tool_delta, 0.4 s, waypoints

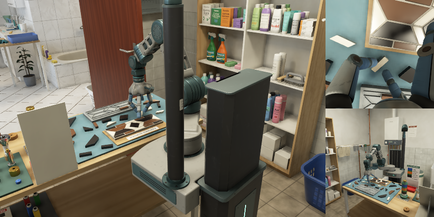R -139 617 1336, 0 100 -4, -100 0 -1, 23, tips 0 -21 158, 124 0 139, 0 21 157, -124 0 138. Base. Camera 1510, -1 42 91, 100 3 0

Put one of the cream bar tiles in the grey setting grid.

R500500510500500500497t500501499i499500501m500498499r500500500 B500500500
